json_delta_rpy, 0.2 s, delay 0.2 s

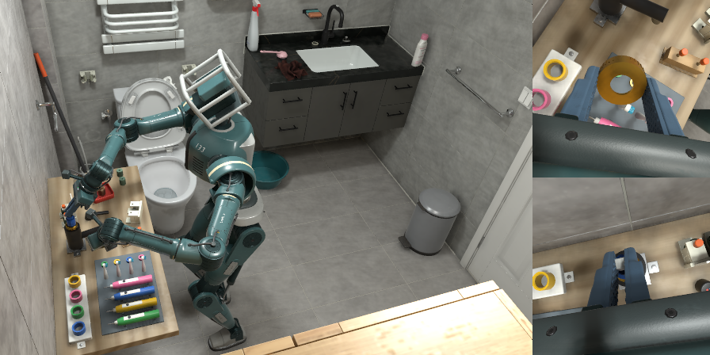R 602 90 181, 61 0 -79, 0 -100 0, 9. L 506 265 187, 19 -57 -80, -94 -33 1, 46. Base. Camera 467 1479 1492, -30 -70 -65, -94 33 9

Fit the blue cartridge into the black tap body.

{"right": {"position": {"x": 0.4, "y": 0.1, "z": -3.2}, "rotation": {"roll": -0.2, "pitch": -0.1, "yaw": 0.0}, "grip": 0.00}, "left": {"grip": 0.33}}
